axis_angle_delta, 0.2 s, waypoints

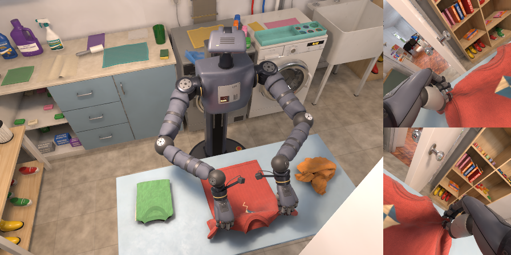R 713 -197 96, 11 0 -99, 99 -1 11, 0, tips 15 44 122, 22 56 126, 5 55 125, -12 50 122, -27 51 109. L 716 51 97, 11 0 -99, -99 1 -11, 0, tips 17 -44 122, 23 -57 126, 5 -55 125, -12 -50 122, -28 -52 109. Base. Camera 1116 -384 1237, -65 11 -75, 23 97 -6

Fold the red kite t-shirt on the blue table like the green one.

right position: 0.5 0.4 2.8; rotation: 0.07 -1.00 0.00 2.9; thumb: 0.3 2.4 -1.2; index: -0.2 -1.8 -0.7; middle: 0.0 -0.9 -0.4; ring: 0.0 0.0 0.0; little: 0.0 0.0 0.0
left position: 0.5 0.3 2.8; rotation: -0.09 -1.00 0.00 2.7; thumb: 0.2 -2.3 -1.2; index: -0.3 1.7 -0.7; middle: 0.0 0.8 -0.4; ring: 0.0 0.0 0.0; little: 0.0 0.0 0.0
base: 0.0 0.0 0.0
